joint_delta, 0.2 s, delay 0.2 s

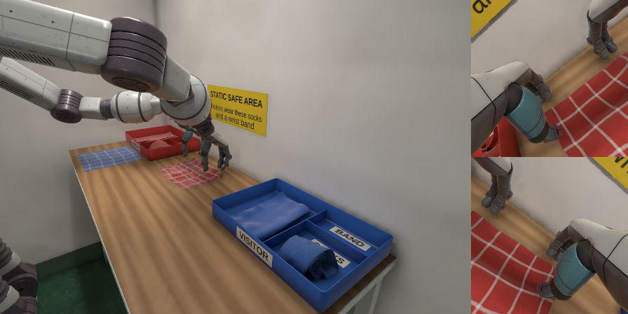R joints 84 28 -108 75 58 -46 60, 792 -97 45, -14 -1 -99, 99 10 -14, 60, tips 21 18 153, 30 98 154, 6 98 154. L joints 51 21 -50 74 30 -69 31, 794 88 49, -14 2 -99, -98 12 14, 60, tips 21 -18 154, 30 -98 154, 6 -98 154. Torso joints 570. Base. Camera 262 -967 477, 56 75 -36, 80 -59 1

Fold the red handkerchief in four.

R500492501483514501480499t500500500i500500500m500501500 L506494501486501505494501t500500500i500499500m500500500 B500500500
